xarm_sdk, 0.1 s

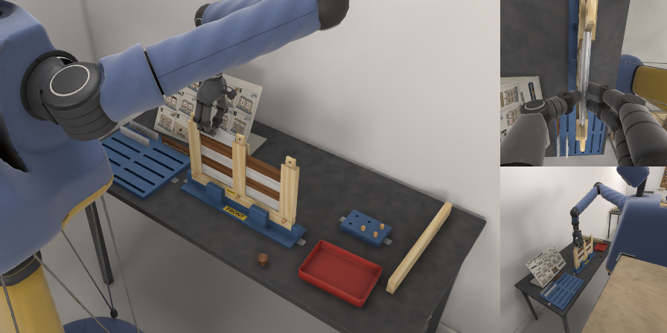R 583 -145 281, -8 -1 -100, -100 0 8, 5, tips 0 -14 176, 15 13 178, -15 13 178. Base. Camera -508 -1116 1331, 61 46 -64, 60 -80 0
arm.set_servo_cartesian([582.8, -144.7, 281.0, 175.3, -0.5, -90.0])
arm.set_gripper_position(26)
arm.move_thumb(0.0, -14.2, 176.5)
arm.move_index(15.2, 12.8, 177.9)
arm.move_middle(-15.2, 13.0, 178.0)
base.move(0.0, 0.0, 0.0)

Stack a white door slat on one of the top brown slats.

arm.set_servo_cartesian([582.6, -144.1, 274.4, 175.4, -0.5, -90.0])
arm.set_gripper_position(0)
arm.move_thumb(0.0, -0.2, 170.3)
arm.move_index(15.2, 2.0, 173.3)
arm.move_middle(-15.2, 2.9, 174.3)
